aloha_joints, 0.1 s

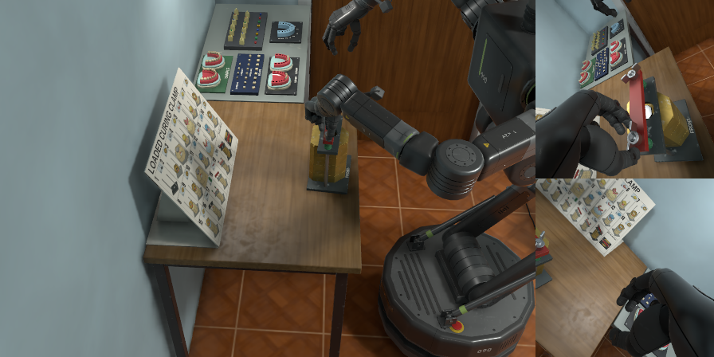R joints 139 74 -121 132 76 -72 61, 397 -284 263, 0 0 -100, 100 -2 0, 31, tips 15 24 124, 24 70 126, 6 69 125, -10 40 66, -21 39 60. L joints 92 27 -82 82 108 -65 -35, 505 7 212, 1 -1 -100, -6 100 -1, 26, tips 16 -26 125, 24 -67 125, 6 -67 125, -10 -40 66, -21 -39 60. Torso joints 282. Base. Camera 804 1169 1219, -9 -71 -70, -99 15 -3
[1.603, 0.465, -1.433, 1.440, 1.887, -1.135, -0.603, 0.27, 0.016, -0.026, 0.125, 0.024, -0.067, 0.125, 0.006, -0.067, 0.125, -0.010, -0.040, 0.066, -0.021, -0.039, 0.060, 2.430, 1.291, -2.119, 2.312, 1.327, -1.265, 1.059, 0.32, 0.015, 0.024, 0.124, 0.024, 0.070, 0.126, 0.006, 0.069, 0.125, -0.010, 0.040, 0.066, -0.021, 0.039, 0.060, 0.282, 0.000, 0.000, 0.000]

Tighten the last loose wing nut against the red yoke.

[1.604, 0.464, -1.434, 1.435, 1.890, -1.140, -0.598, 0.11, 0.001, -0.033, 0.122, 0.024, -0.058, 0.122, 0.006, -0.068, 0.125, -0.010, -0.041, 0.066, -0.021, -0.039, 0.061, 2.429, 1.291, -2.119, 2.311, 1.327, -1.264, 1.059, 0.32, 0.015, 0.024, 0.124, 0.024, 0.070, 0.126, 0.006, 0.070, 0.125, -0.010, 0.040, 0.066, -0.021, 0.038, 0.059, 0.282, 0.000, 0.000, 0.000]
